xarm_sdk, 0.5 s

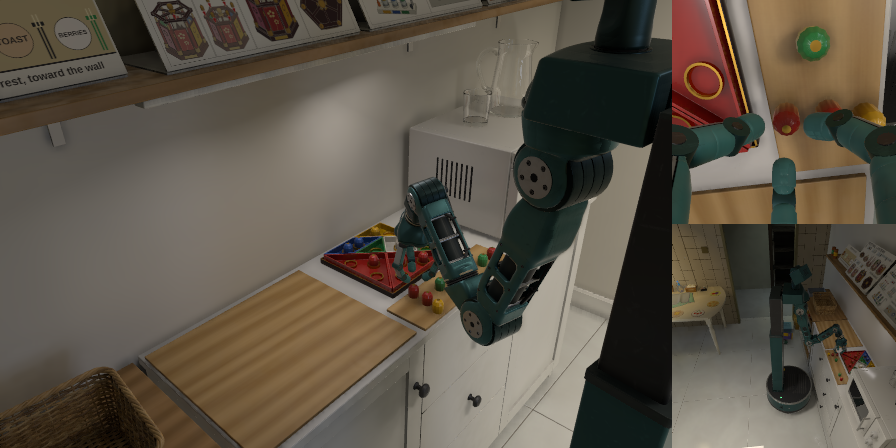R 440 -78 870, 0 -1 -100, -87 50 -1, 33, tips 0 -25 152, 22 13 152, -22 12 152. Base. Camera -306 685 1568, 71 -52 -47, -60 -80 -4
arm.set_servo_cartesian([440.4, -78.1, 870.4, -179.7, -0.2, -120.0])
arm.set_gripper_position(192)
arm.move_thumb(0.0, -24.9, 151.9)
arm.move_index(21.8, 12.6, 152.2)
arm.move_middle(-21.6, 12.5, 151.9)
base.move(0.0, 0.0, 0.0)

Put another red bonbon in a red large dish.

arm.set_servo_cartesian([438.3, -74.8, 868.8, -179.9, 0.2, -117.6])
arm.set_gripper_position(194)
arm.move_thumb(0.0, -24.3, 151.7)
arm.move_index(20.9, 12.4, 152.2)
arm.move_middle(-21.9, 12.9, 152.2)
